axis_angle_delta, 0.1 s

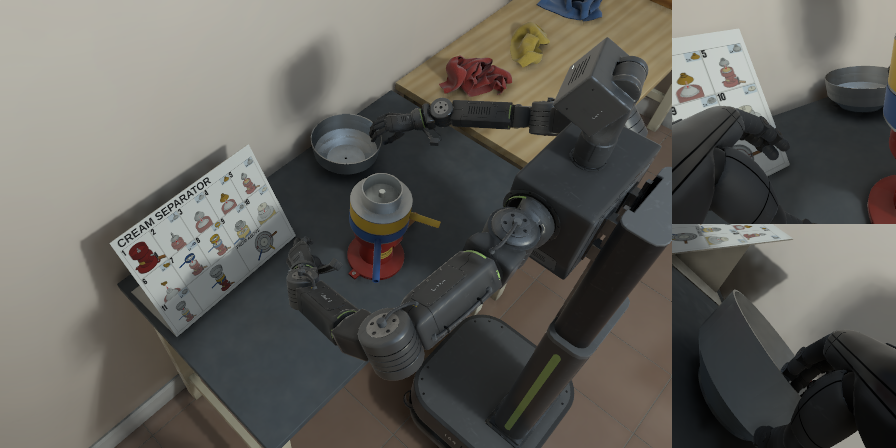R 646 -104 860, 46 34 -82, 46 71 54, 34, tips 13 16 105, 18 63 106, 4 63 106, -10 63 102, -23 65 92. L 443 360 941, 4 -60 -80, -97 17 -17, 64, tips 13 -1 104, 19 -78 105, 5 -78 105, -8 -34 56, -18 -32 50. Base. Camera -141 894 2117, 42 -43 -80, -72 -70 0

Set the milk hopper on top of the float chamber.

right position: 0.1 0.2 -1.4; rotation: -0.56 -0.41 -0.72 0.2; gripper: 3.4; thumb: -0.1 0.0 0.0; index: 0.0 0.0 0.0; middle: 0.0 0.0 0.0; ring: 0.0 0.0 0.0; little: 0.0 0.0 0.0
left position: 0.0 0.0 0.0; gripper: 6.4; thumb: -0.1 0.0 0.0; index: 0.0 0.0 0.0; middle: 0.0 0.0 0.0; ring: 0.0 0.0 0.0; little: 0.0 0.0 0.0
base: 0.0 0.0 0.0
